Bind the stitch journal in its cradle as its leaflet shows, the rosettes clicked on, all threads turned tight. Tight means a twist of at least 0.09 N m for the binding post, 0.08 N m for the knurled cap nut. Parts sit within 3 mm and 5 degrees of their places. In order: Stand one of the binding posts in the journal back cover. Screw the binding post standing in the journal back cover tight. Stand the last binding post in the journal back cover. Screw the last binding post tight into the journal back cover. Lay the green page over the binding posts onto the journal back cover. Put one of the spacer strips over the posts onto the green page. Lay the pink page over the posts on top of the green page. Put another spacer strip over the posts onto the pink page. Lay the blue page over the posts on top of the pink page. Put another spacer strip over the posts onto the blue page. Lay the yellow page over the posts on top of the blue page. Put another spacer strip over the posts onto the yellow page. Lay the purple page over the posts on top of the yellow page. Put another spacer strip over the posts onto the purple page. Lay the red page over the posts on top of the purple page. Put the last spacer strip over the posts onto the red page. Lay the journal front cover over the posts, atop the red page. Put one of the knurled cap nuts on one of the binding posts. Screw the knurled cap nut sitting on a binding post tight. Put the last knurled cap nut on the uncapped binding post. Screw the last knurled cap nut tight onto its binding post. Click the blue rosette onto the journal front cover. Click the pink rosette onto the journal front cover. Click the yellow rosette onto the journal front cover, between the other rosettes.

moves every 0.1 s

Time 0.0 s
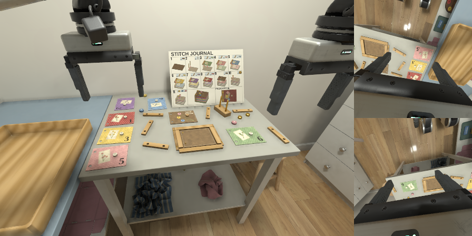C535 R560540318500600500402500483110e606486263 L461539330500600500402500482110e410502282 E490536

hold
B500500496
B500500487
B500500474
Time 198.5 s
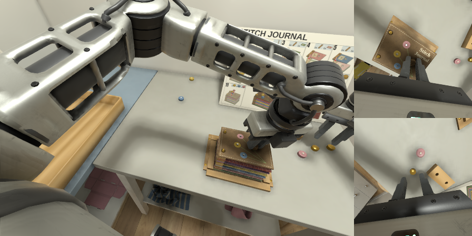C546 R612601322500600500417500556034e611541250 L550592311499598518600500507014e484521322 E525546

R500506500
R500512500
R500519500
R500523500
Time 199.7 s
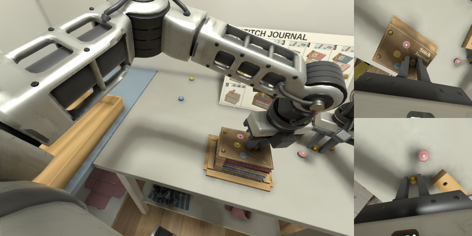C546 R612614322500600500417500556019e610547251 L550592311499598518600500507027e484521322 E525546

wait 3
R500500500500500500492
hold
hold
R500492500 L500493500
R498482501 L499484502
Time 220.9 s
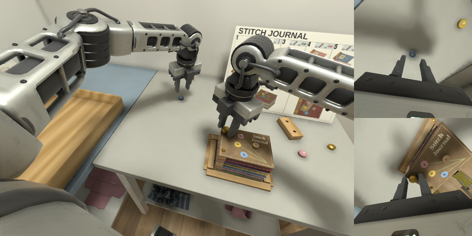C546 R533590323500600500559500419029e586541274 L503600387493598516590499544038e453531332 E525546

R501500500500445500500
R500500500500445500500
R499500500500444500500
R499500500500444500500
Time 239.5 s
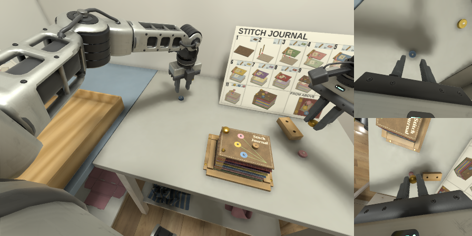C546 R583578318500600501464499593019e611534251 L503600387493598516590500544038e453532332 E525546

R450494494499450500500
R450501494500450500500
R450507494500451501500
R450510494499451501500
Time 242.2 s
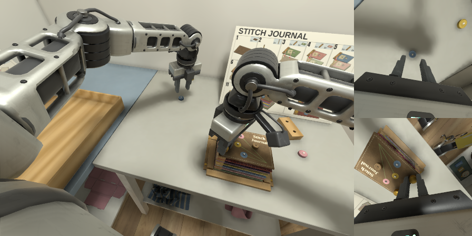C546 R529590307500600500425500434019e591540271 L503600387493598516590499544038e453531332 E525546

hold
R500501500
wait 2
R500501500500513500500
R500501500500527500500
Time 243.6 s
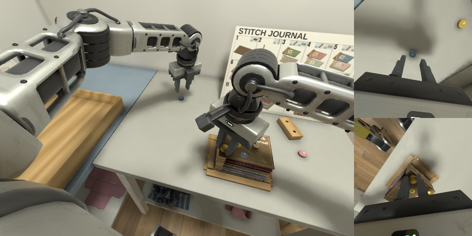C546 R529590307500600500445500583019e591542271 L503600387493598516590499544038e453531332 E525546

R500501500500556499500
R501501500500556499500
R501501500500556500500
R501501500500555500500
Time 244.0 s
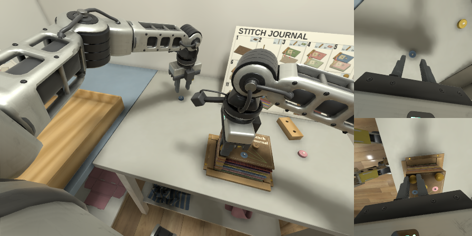C546 R529590307499600500525500597019e591544271 L503600387493598516590499544038e453531332 E525546

R501501500500555499500
R501501500500556499500
R501501500500556499500
R501501500500555499500
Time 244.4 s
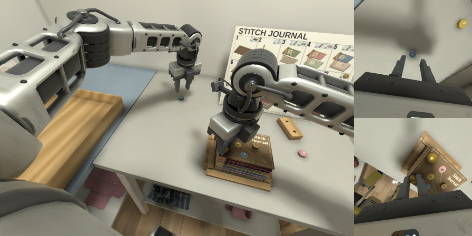C546 R529590307500600500588500547019e590546271 L503600387493598516590499544038e453531332 E525546

R501501500500555500500
R501501500500556500500
R500501500500556499500e501493501
R500501500500556499500
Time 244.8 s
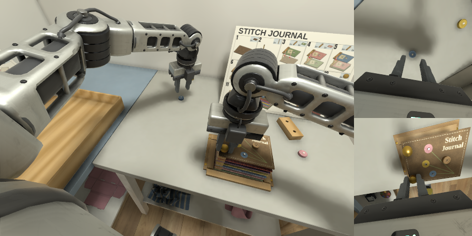C546 R529590307500600500594500467019e590546271 L503600387493598516590499544038e453531332 E525546

R501501500500555500500
R501501500500555500500
R500501500500556500500
R500501500500554500500
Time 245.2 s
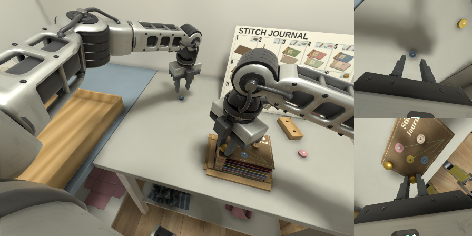C546 R529590307500600500539500408019e590547271 L503600387493598516590499544038e453531332 E525546

R500501500500545500500
R500501500500534500510
R500501500500519500500
hold
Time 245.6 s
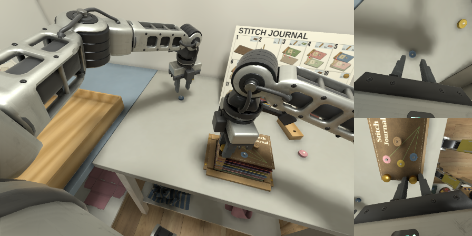C546 R529591307500600500498500400029e590548271 L503600387493598516590499544038e453531332 E525546

hold
hold
hold
R500500500500487500500
R500500500500473500500
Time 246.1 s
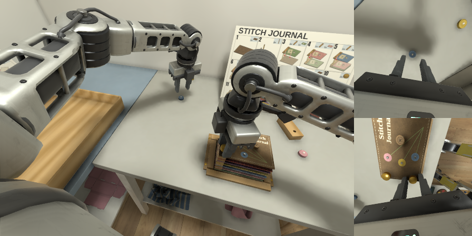C546 R529591307500600500512500401029e590548271 L503600387493598516590499544038e453531332 E525546

R500499500500460500500
R500499500500450500500
R500500500500446500500
R500500500500445500500
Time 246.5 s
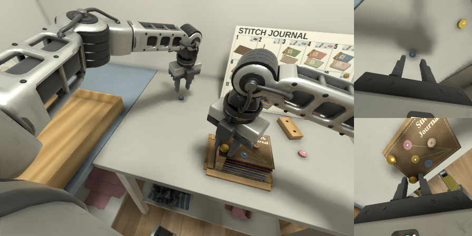C546 R529590307500600500575500434029e590546271 L503600387493598516590499544038e453531332 E525546

R501500500500445500500
R501500500500445500500
R500500500500445500500
R499500500500444500500
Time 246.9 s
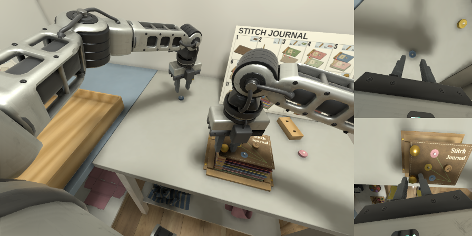C546 R529590307500600500599500511029e591544271 L503600387493598516590499544038e453531332 E525546

R500500500500444500500
R500500500500445500500
R500500500500445500500
R500500500500445500500
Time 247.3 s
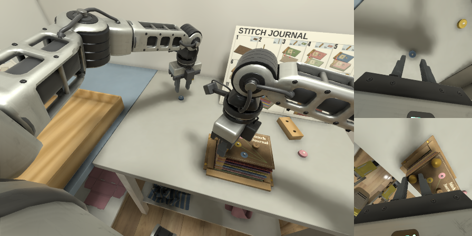C546 R529590307500600500559500581029e591542271 L503600387493598516590499544038e453531332 E525546

R500500500500445500500
R500500500500445500500
R500499500500444500500
R500499500500444500500
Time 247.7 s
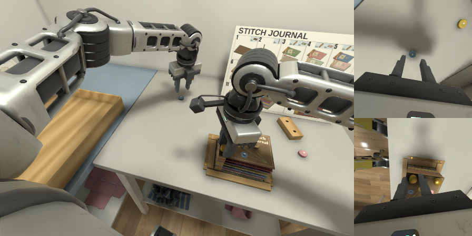C546 R529590307500600500480500598029e591540271 L503600387493598516590499544038e453531332 E525546

R500500500500445500500
R500500500500445500500
R500500500500445500500
R500500500500445500500
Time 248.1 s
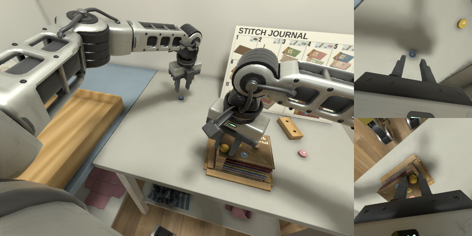C546 R529590307500600500415500552029e591539271 L503600387493598516590499544038e453531332 E525546

R500500500500445500500
R500500500500445500500
R500500500500445500500
R500500500500446500500
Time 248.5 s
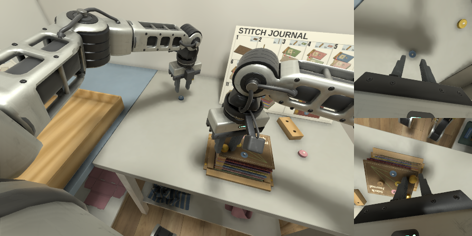C546 R529590307499600500404499473029e591538271 L503600387493598516590499544038e453531332 E525546

R500500500500455500500
R500500500500466499484
R500500500500481499500
hold
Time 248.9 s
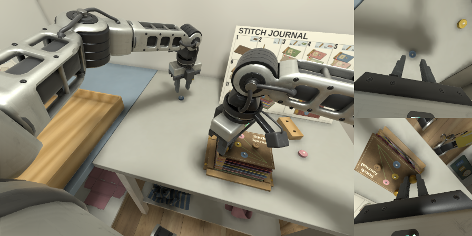C546 R529590307500600500423500436019e591538271 L503600387493598516590499544038e453531332 E525546

hold
R500500500500502500492
R500500500500513500500
R500500500500526500500
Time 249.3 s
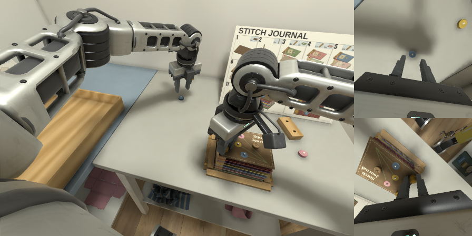C546 R529590307500600500416500446019e591538271 L503600387493598516590499544038e453531332 E525546

R500500500500540500500
R500500500500550500500
R500500500500554500500
R500500500500555500500
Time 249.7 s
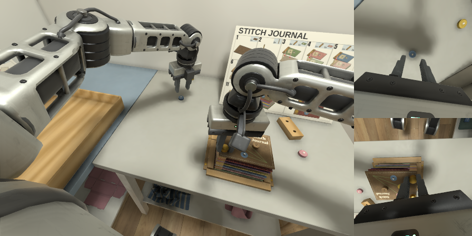C546 R529590307500600500401500517019e591538271 L503600387493598516590499544038e453531332 E525546

R501500500500555500500
R501500500500555500500
R501500500500556500500
R500500500500556500500
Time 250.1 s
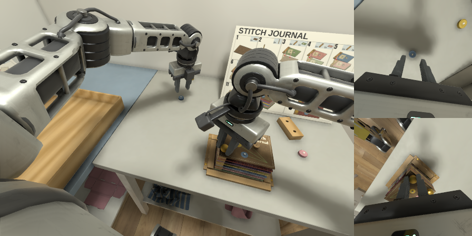C546 R529590307500600500446500584019e591539271 L503600387493598516590499544038e453531332 E525546

R500500500500555500500
R501500500500555500500
R501500500500555500500
R501500500500556499500
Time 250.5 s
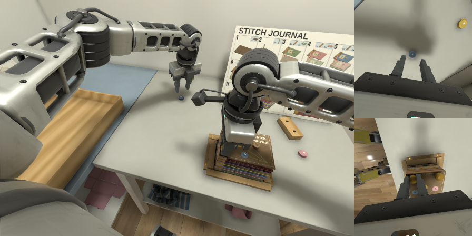C546 R529590307500600500525500597019e591541271 L503600387493598516590499544038e453531332 E525546

R500500500500556499500
R500500500500555499500
R500499500500555500500
R500499500500555500500
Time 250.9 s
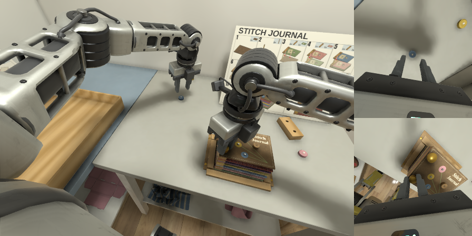C546 R529590307500600500588500547019e591542271 L503600387493598516590499544038e453531332 E525546

R500499500500555500500
R500499500500556500500
R500500500500556500500
R500500500500555499500
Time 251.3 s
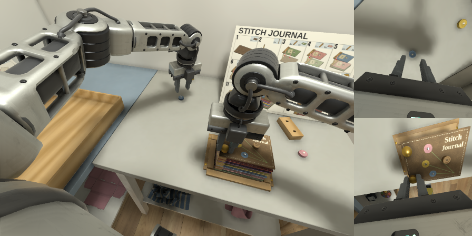C546 R529590307500600500594500466019e591543271 L503600387493598516590499544038e453531332 E525546

R500499500500555499500
R500499500500555500500
R500499500500555500500
R500499500500554500500
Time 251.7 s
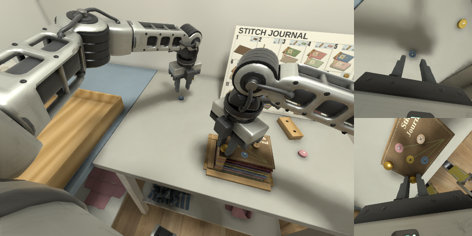C546 R529590307500600500539500408019e591545271 L503600387493598516590499544038e453531332 E525546

R500500500500545500500
R500500500500534500510
R500499500500519499500
hold
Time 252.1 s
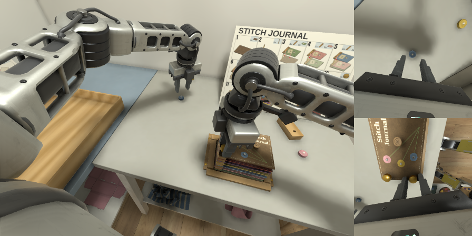C546 R529590307500600500498500400029e590546271 L503600387493598516590499544038e453531332 E525546

hold
hold
hold
R500500500500487501500
R500500500500473501500
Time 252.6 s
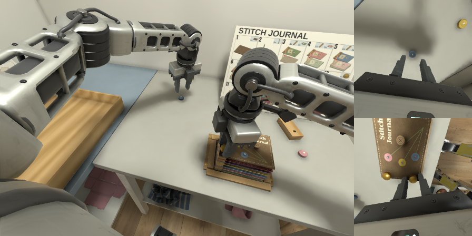C546 R529590307499600500512500401029e590546271 L503600387493598516590499544038e453531332 E525546

R500500500500460500500
R500500500500450499500
R500500500500446500500
R500500500500445500500
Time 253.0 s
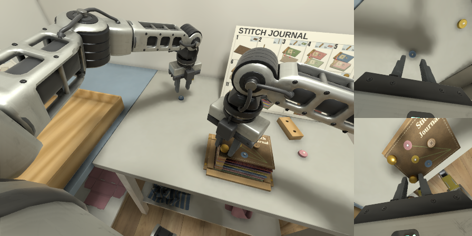C546 R529590307500600500575500434029e591544271 L503600387493598516590499544038e453531332 E525546

R500500500500445500500
R500500500500444500500
R500500500500444500500
R500500500500445500500
